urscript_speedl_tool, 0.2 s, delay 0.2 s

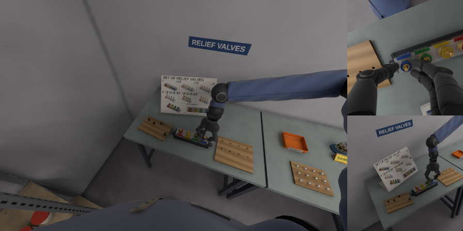R 207 737 431, 0 100 1, -73 -1 68, 29, tips 0 -26 177, 15 25 178, -15 25 179. Base. Camera 821, 0 77 64, 100 0 0

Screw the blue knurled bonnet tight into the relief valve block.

speedl(in_tool([-0.001, 0.002, 0.001, 0.01, 0.00, -1.80]), a=5)
rq_move(207)
set_thumb([0.000, 0.000, 0.000])
set_index([0.000, 0.000, 0.000])
set_middle([0.000, 0.000, 0.000])
set_base([0.000, 0.000, 0.00])
